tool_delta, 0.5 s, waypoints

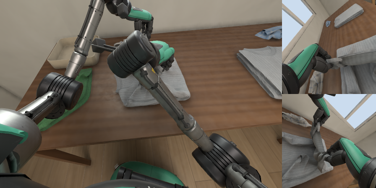R 38 275 314, 14 95 26, 44 -30 85, 1, tips 14 34 124, 20 51 126, 2 50 126, -12 47 121, -28 48 109. L 14 273 502, 16 98 8, -90 18 -39, 1, tips 14 -32 124, 20 -49 125, 2 -48 126, -12 -47 122, -28 -49 110. Base. Head 15 45. Camera 1250, -3 81 59, 100 4 0

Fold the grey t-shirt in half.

R524471524502501497499t505529488i499481491m503490494r500500500l500500500 L494536526506500500499t504471488i500516493m503509495r500499500l500499500 B500500500
